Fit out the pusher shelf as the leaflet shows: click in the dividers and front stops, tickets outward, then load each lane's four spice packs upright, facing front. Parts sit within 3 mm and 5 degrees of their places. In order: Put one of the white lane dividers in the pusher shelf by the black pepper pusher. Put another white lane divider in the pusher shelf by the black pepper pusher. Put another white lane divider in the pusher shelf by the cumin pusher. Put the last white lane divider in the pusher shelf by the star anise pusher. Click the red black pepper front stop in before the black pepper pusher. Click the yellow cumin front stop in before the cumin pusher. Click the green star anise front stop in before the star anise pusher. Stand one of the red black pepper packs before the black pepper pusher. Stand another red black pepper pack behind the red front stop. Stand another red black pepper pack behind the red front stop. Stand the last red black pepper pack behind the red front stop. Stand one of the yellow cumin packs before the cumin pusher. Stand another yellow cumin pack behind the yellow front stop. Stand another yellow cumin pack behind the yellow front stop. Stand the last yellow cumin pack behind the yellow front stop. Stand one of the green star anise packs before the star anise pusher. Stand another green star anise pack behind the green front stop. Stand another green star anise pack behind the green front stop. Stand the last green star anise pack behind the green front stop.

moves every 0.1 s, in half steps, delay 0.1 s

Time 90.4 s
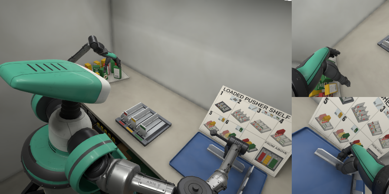C536 R613678378500600500567500574009t515534624i524559626m506559625r490540566l479540559e539619301 L451632509500600501425500434096t515512623i521394624m504394625r488393622l472396602e368638477

Rt500504500i500494500m500495500
Rt499504500i500494500m500495500
Rt500502499i499498499m500499499
Rt500507497i498497498m500498498r500500499l500500499
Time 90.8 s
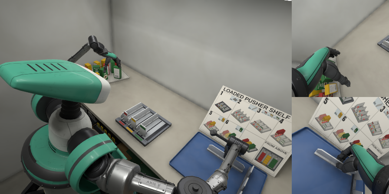C536 R613677378500600500567500574001t515537625i525553626m506553626r490540566l479540559e539619301 L451632509500600501425500434096t515512623i521394624m504394625r488393622l472396602e368638477

Rt501512496i498495497m500496497r500500497l500500497
Rt502515495i499496497m500495497
Rt502516495i500496498m500494498r500500497
Rt502515495i499495497r500500497l501501498
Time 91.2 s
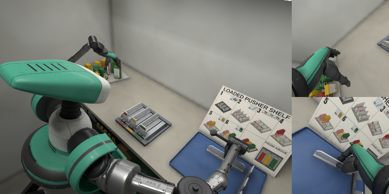C536 R613678378500600500567500574000t515537624i523551626m506553625r490540563l479540557e539619301 L451632509500600501425500434096t515512623i521394624m504394625r487393622l472396602e368638477

Ri498493497l501501498
Rt502513496m499493497r500500497l501501498
Rr500500497l500500498
hold
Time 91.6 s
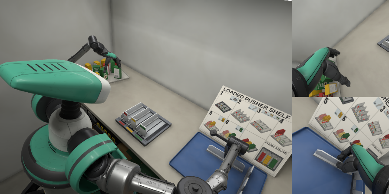C536 R613678378500600500567500574000t515539624i524553626m507553625r490540561l479541555e539619301 L451632509500600501425500434096t515512623i521394624m504394625r487393622l472396602e368638477

Rr500501497l500500498
R500498500
R500492500
R500478500r499501499l500501499
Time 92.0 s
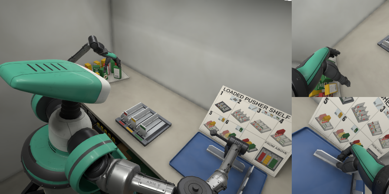C536 R613678378500600500567500574000t515538624i523553626m507553625r491541557l479541552e539619301 L451632509500600501425500434096t515512623i521394624m504394625r488393622l472396602e368638477

R499458498
R499448498
R498450501r500502499e500484500
R500460500e496482505
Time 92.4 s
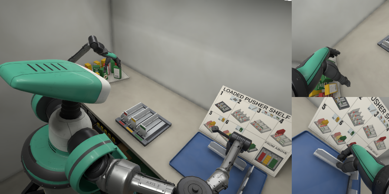C536 R613670378500600500567500574000t515538624i523553626m507553625r490541556l478542552e538618300 L451632509500600501425500434096t515512623i521394624m504394625r487393622l472396602e368638477

R500470500
R500480500
R500486500
R500492500
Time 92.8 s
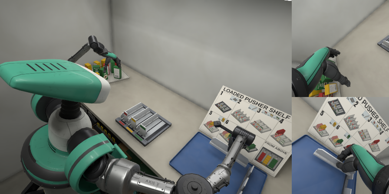C536 R613663378500600500568500574000t515538624i523553626m507553625r490543556l478542551e538615301 L451632509500600501425500434096t515512623i521394624m504394625r487393622l472396602e368637477

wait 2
R498498501
hold
R500498500i499494498m499493496
hold
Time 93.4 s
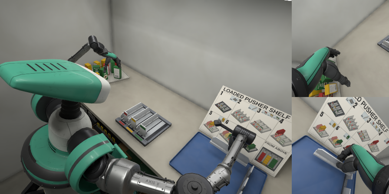C536 R613662378500600500567500574000t515538624i523553626m507553625r490543556l478542551e538615301 L451632509500600501425500434096t515512623i521394624m504394625r488393622l472396602e368637477

hold
hold
R483500510498492501500
R466500521498482501500
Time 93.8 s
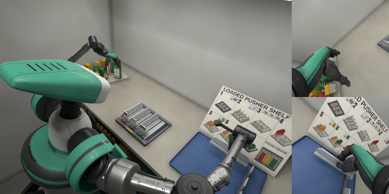C536 R613662378500600500567500574000t516538624i524553626m507552625r490543556l478542551e538615301 L451632509500600501425500434096t515512623i521394624m504394625r488393622l472396602e368637477

R451500532497474502500
R442500536495468504500
R438500541497464502500
R437500542497464502500
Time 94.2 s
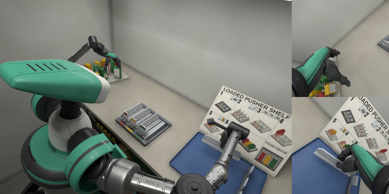C536 R603663385499600497553503585000t516539624i524553626m507552625r490543556l478542551e538615301 L451632509500600501425500434096t515512623i521394624m504394625r488393622l472396602e368637477

R436500541496464501500e502494513
R436500541496464501500e504490515
R437500539495466504500e503490518
R437500539495466504500
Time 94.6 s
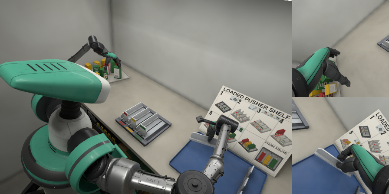C536 R590663393500600494528506596000t516539624i524553626m507552625r490543556l478542551e539614303 L451632509500600501425500434096t515512623i521394624m504394625r487393622l472396602e368637477

R436502541496464501500
R436500541496464501500
R436500541496466501500
R437500539496466501500
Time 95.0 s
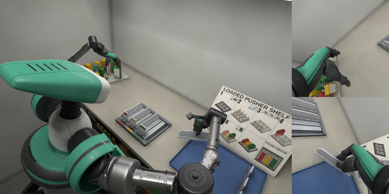C536 R576663402501599490502510599000t516539624i524553626m507552625r490543556l478542551e540613308 L451632509500600501425500434096t515512623i521394624m504394625r487393622l472396602e368637477

R436502541497464500500e507492532
R436502541496464498500e506490535
R434500539496466498500e506492538
R436502538494466499500e504492542
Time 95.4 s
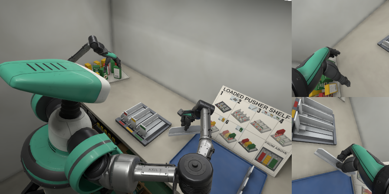C536 R562664411505599487476513596000t516539624i524553626m507552625r490543556l478542551e541611316 L451632509500600501425500434096t515512623i521394624m504394625r488393622l472396602e368637477

R437500539497466500500e504492545
R437500539497466500500e502494549
R436500538496466498500e500494550
R438500537496466498500e498494551
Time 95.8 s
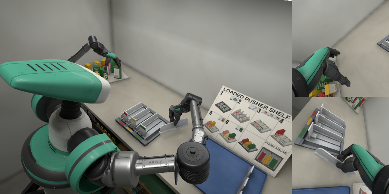C536 R548664419509599486452517586000t516539624i524553626m507552625r490543556l478542551e542610325 L451632509500600501425500434096t515512623i521394624m504394625r488393622l472396602e368638477

R444502532498470497500
R456506528499476498500
R469510518500482500500
R480514510500488500500
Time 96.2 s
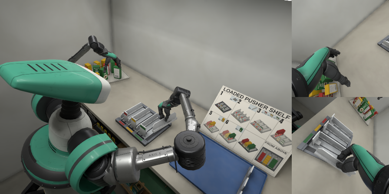C536 R536665427515598486434520573000t516539624i524553626m507552625r490543556l478542551e541609335 L451632509500600501425500434096t515512623i521394624m504394625r487393622l472396602e369638477

R489512506
R492508503500498500500
R496504501
hold
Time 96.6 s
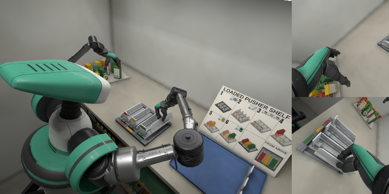C536 R533667428516598487430520569000t516539624i524553626m507552625r490543556l478542551e541611338 L451632509500600501425500434096t515512623i521394624m504394625r488393622l472396602e369638477

R500500500
hold
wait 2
R485504484497496502500
R470510467494492502500
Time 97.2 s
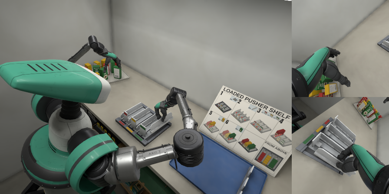C536 R533668428516598487430520568000t516539624i524553626m507552625r490543556l478542551e541611338 L451632509500600500425500434096t515512623i521394624m504394625r487393622l472396602e369638477

R466514465e502498476
R473514470498498501500e502498479
R482514483e500498487
R495516494
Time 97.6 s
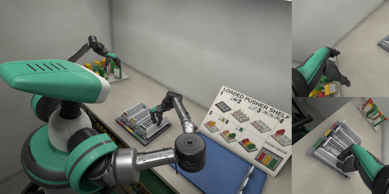C536 R527671421515598485427521565000t516539624i524553626m507552625r490543556l478542551e542611333 L451632509500600501425500434096t515512623i521394624m504394625r487393622l472396602e368637477

R500510500
R501512502
R502508503
R504506505
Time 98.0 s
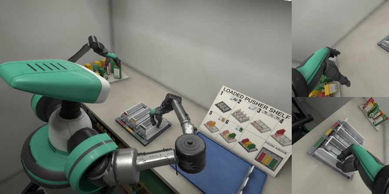C536 R527674421515598485427521565000t516539624i524553626m507552625r490543556l478542551e542612333 L451632509500600500425500434096t515512623i521394624m504394625r487393622l472396602e368637477

R502506503503500498500
R500508500505500496500
R496504501
R494502502503500500500
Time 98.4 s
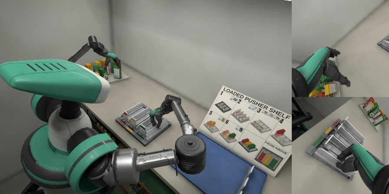C536 R527676422516598486428521566000t516539624i524553626m507552625r490543556l478542551e542612333 L451632509500600501425500434096t515512623i521394624m504394625r487393622l472396602e368637477

R499500498509500508500
R508500491518500517500
R512500486521502522500
R512502486520500520500
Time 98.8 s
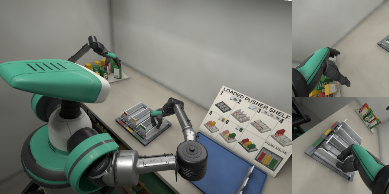C536 R527676422508600495426509567000t516539624i524553626m507552625r490543556l478542551e543615329 L451632509500600500425500434096t515512623i521394624m504394625r487393622l472396602e368637477

R508504491512500513500
R505504496508500507500
hold
hold
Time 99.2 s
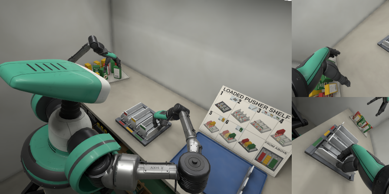C536 R528676420499600504426497567000t516539624i524553626m507552625r490543556l478542551e544621322 L451632509500600500425500434096t515512623i521394624m504394625r487393622l472396602e368637477

hold
R498504501497500500500t503517494i498492497m499492497
R498506501496500498500t504527487i497487494m498487493r500500501
R498512501t505533482i495483492m498484491
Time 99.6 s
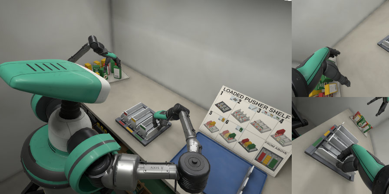C536 R528677421500600503426497567000t516539624i524553626m506552625r490543556l478542551e544621322 L451632509500600501425500434096t515512623i521394624m504394625r487393622l472396602e368637477

R500518500499500498500t505533482
R500522497t505534482i494485493m502487493r500500499e501502504
R499526496t503534482i492487494m499486492e501502504
R499526496t502534483i491484493
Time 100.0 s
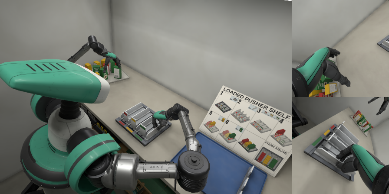C536 R528677421501600504426498568000t518539624i527552625m508551624r490543556l478542551e544620323 L450632509500600501425501434096t515512623i521394624m504394625r487393622l472396602e368637477

R499524496
R499514496
R499502496
R499492496
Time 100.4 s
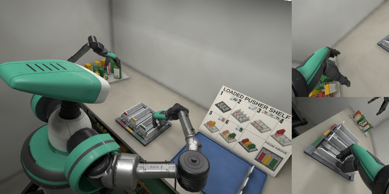C536 R528677421501600503426498568000t517539624i529551626m507551624r490543556l478542551e544620323 L450632509500600500425500434096t515512623i521394624m504394625r487393622l472396602e368638477

R499484496
R498482497
R498482497t502533483i491483492m497484490
hold
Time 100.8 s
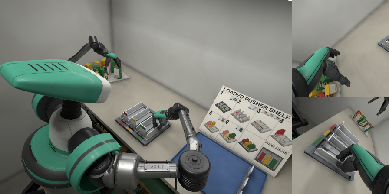C536 R528677421501600502426499568000t518539624i528552626m507552625r490543556l478542551e544620323 L451632509500600500425500434096t515512623i521394624m504394625r487393622l472396602e368638477

hold
Rt503532483i497481490
hold
R499486498t502525489i499484493m498487493
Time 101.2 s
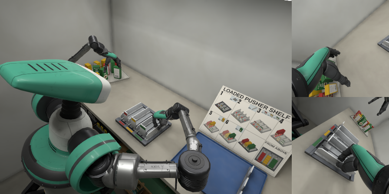C536 R528676421500600502426499567000t517540624i522553626m507552625r490543556l478542551e544620323 L451632509500600500425500434096t515512623i521394624m504394625r488393622l472396602e368638477

R499490498t500509497i498495498m499495498
R499496498t499500500i497501500m500501500
Rt499499500i496502500m500501500
Rt499499499i498502500m500502499
